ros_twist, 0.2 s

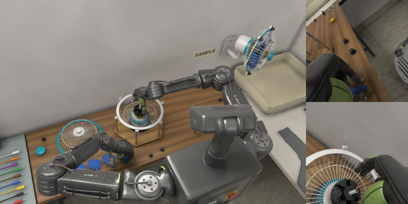R 528 47 174, 0 2 -100, 100 5 0, 79, tips 15 0 125, 23 94 126, 6 94 126, -10 40 66, -21 39 60. L 339 191 35, -5 -1 -100, 1 100 -1, 7, tips 15 -31 124, 16 -62 125, 7 -43 74, -10 -40 66, -22 -39 60. Base. Camera -281 403 1222, 58 -31 -76, -41 -91 6

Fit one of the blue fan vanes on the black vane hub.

right_twist: {linear: {x: -0.014, y: -0.057, z: 0.059}, angular: {x: 0.00, y: 0.00, z: 0.00}}
right_gripper: {position: 0.079}
right_thumb: {thumb_x: 0.000, thumb_y: 0.000, thumb_z: 0.000}
right_index: {index_x: 0.000, index_y: 0.000, index_z: 0.000}
right_middle: {middle_x: 0.000, middle_y: 0.000, middle_z: 0.000}
right_ring: {ring_x: 0.000, ring_y: 0.000, ring_z: 0.000}
right_little: {little_x: 0.000, little_y: 0.000, little_z: 0.000}
left_twist: {linear: {x: 0.000, y: 0.000, z: -0.006}, angular: {x: 0.00, y: 0.00, z: 0.00}}
left_gripper: {position: 0.002}
left_thumb: {thumb_x: 0.000, thumb_y: -0.021, thumb_z: 0.000}
left_index: {index_x: 0.000, index_y: 0.017, index_z: 0.000}
left_middle: {middle_x: 0.000, middle_y: 0.000, middle_z: 0.000}
left_ring: {ring_x: 0.000, ring_y: 0.000, ring_z: 0.000}
left_little: {little_x: 0.000, little_y: 0.000, little_z: 0.000}
cmd_vel: {linear: {x: 0.000, y: 0.000}, angular: {z: 0.00}}
